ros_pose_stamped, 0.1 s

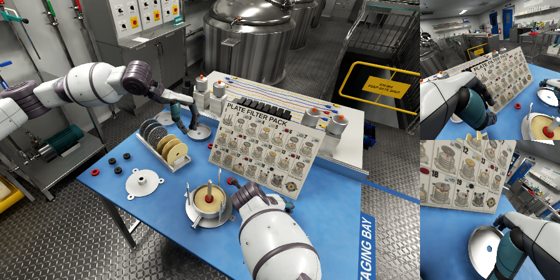R 693 -486 15, 0 -1 -100, 76 -65 1, 119, tips 23 -28 143, 30 148 141, 6 145 145. L 756 -110 255, -13 -34 -93, -93 36 0, 17, tips 21 -39 154, 30 -77 154, 6 -77 154. Base. Camera 243 -471 773, 65 34 -68, 48 -88 2
right_pose: {position: {x: 0.6929, y: -0.4855, z: 0.0149}, orientation: {x: 0.907, y: 0.421, z: -0.004, w: 0.006}}
right_gripper: {position: 0.1190}
right_thumb: {thumb_x: 0.0230, thumb_y: -0.0284, thumb_z: 0.1435}
right_index: {index_x: 0.0302, index_y: 0.1484, index_z: 0.1412}
right_middle: {middle_x: 0.0056, middle_y: 0.1452, middle_z: 0.1452}
left_pose: {position: {x: 0.7558, y: -0.1097, z: 0.2555}, orientation: {x: 0.557, y: -0.809, z: 0.106, w: 0.155}}
left_gripper: {position: 0.0173}
left_thumb: {thumb_x: 0.0214, thumb_y: -0.0391, thumb_z: 0.1537}
left_index: {index_x: 0.0299, index_y: -0.0768, index_z: 0.1543}
left_middle: {middle_x: 0.0060, middle_y: -0.0768, middle_z: 0.1543}
base: {forward: 0.0000, left: 0.0000, turn_left: 0.000}

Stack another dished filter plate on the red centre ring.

right_pose: {position: {x: 0.6930, y: -0.4854, z: 0.0150}, orientation: {x: 0.907, y: 0.421, z: -0.004, w: 0.006}}
right_thumb: {thumb_x: 0.0209, thumb_y: -0.0299, thumb_z: 0.1420}
right_index: {index_x: 0.0302, index_y: 0.1479, index_z: 0.1416}
right_middle: {middle_x: 0.0056, middle_y: 0.1460, middle_z: 0.1447}
left_pose: {position: {x: 0.7560, y: -0.1097, z: 0.2552}, orientation: {x: 0.557, y: -0.809, z: 0.106, w: 0.155}}
left_gripper: {position: 0.0177}
left_thumb: {thumb_x: 0.0211, thumb_y: -0.0384, thumb_z: 0.1534}
left_index: {index_x: 0.0296, index_y: -0.0767, index_z: 0.1544}
left_middle: {middle_x: 0.0060, middle_y: -0.0772, middle_z: 0.1545}
